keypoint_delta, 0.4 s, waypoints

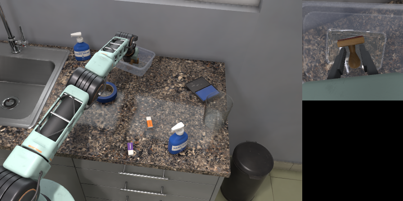R -74 1020 1186, 11 88 46, 97 -1 -22, 33. Camera 1049, 2 75 67, 100 -2 0

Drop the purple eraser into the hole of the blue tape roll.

R500455498
